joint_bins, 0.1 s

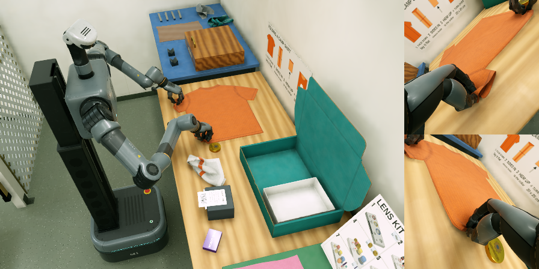R joints 31 51 -59 118 31 -56 38, 513 -68 15, -1 0 -100, 82 57 -1, 0, tips 18 41 121, 24 55 123, 6 59 123, -13 57 121. L joints -12 78 -28 134 23 -44 52, 432 270 16, 0 0 -100, -97 23 0, 1, tips 18 -39 121, 24 -55 123, 6 -58 123, -13 -57 121. Torso joints 636. Base. Camera 311 -1286 1214, 12 72 -69, 97 -22 -6

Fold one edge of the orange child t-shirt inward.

128 128 128 128 128 128 128 0 128 130 127 128 127 128 128 127 128 128 128 128 129 127 127 127 129 128 127 0 128 126 127 128 130 127 128 129 128 128 128 128 128 128 128 128
